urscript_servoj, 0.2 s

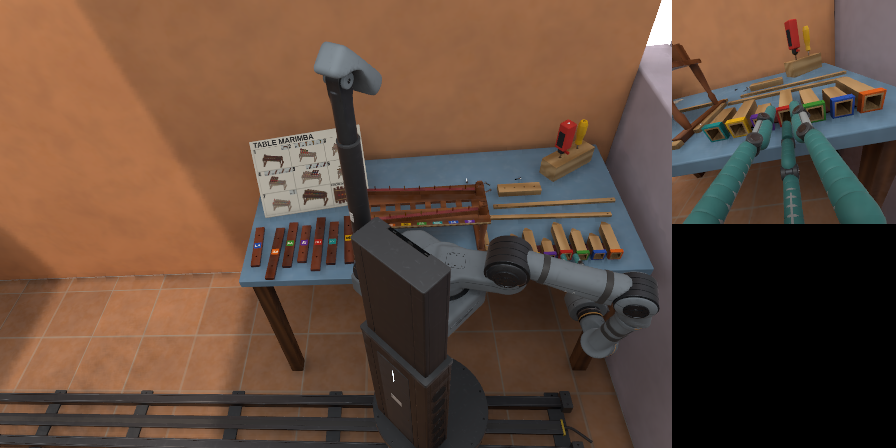R joints 57 3 91 103 45 99 -73, 482 -152 46, 70 71 -7, 64 -59 49, 26. Torso joints 745. Base. Camera -547 -501 1329, 36 58 -73, 75 -64 -15
servoj([1.0026, 0.0535, 1.5930, 1.7896, 0.7858, 1.7283, -1.2780])
rq_move(202)
set_torso([0.745])
set_base([0.000, 0.000, 0.0000])

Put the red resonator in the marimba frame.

servoj([0.9717, 0.0498, 1.6067, 1.7810, 0.8116, 1.7453, -1.3017])
